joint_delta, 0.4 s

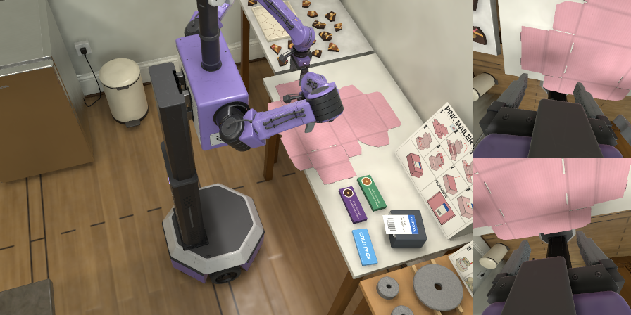R joints 125 20 46 116 -48 -58 89, 395 -59 164, -4 6 -100, -1 -100 -6, 94. L joints 115 44 52 112 -58 -77 83, 462 181 165, 0 0 -100, 2 -100 0, 94. Torso joints 830. Base. Camera -202 -1156 1626, 16 56 -82, 96 -29 -1

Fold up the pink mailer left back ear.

R503495497492478472505500 L499500500500499501500500 T501 B500500500
